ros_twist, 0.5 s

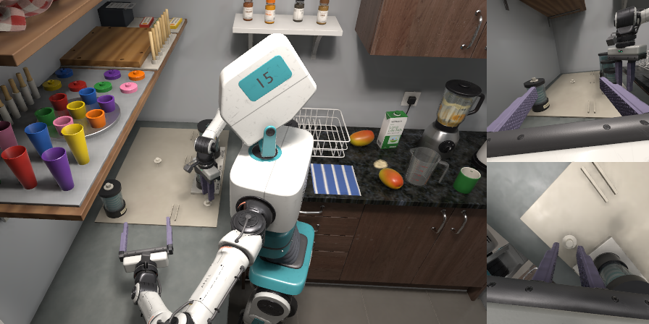R 327 -130 72, 0 -1 -100, 81 -59 0, 36. L 422 172 188, 47 -88 0, -88 -47 0, 128. Base. Camera -104 815 1105, 22 -74 -64, -96 -29 1

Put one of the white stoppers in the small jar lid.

right_twist: {linear: {x: -0.001, y: 0.001, z: -0.023}, angular: {x: 0.00, y: 0.00, z: 0.00}}
right_gripper: {position: 0.036}
left_twist: {linear: {x: 0.000, y: 0.000, z: 0.000}, angular: {x: 0.00, y: 0.00, z: 0.00}}
left_gripper: {position: 0.128}
cmd_vel: {linear: {x: 0.000, y: 0.000}, angular: {z: 0.000}}
